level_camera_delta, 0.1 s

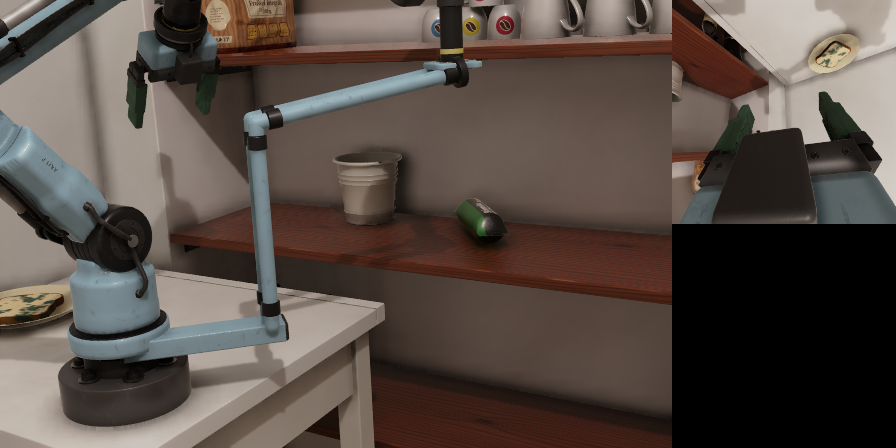R -244 114 1207, -28 82 50, -82 7 -57, 94. Camera 380, -1 24 97, 100 6 0

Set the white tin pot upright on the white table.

R517517517498495487470
